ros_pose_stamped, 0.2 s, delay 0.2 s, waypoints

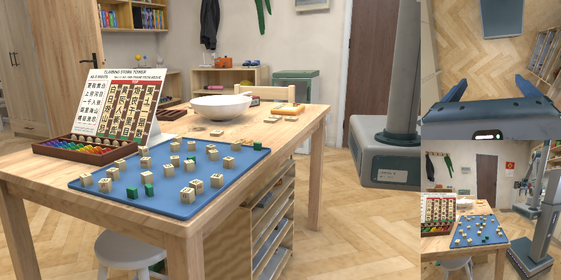R 387 -141 196, 0 0 -100, 0 100 0, 110. Base. Camera -774 316 334, 91 30 -28, 30 -95 -5
pose: {position: {x: 0.3871, y: -0.1410, z: 0.1958}, orientation: {x: 0.000, y: -1.000, z: 0.000, w: 0.000}}
gripper: {position: 0.1100}
base: {forward: 0.0000, left: 0.0000, turn_left: 0.000}

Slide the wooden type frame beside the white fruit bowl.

pose: {position: {x: 0.3873, y: -0.1416, z: 0.1958}, orientation: {x: 0.000, y: -1.000, z: 0.000, w: 0.000}}
base: {forward: 0.0779, left: 0.0096, turn_left: 0.256}
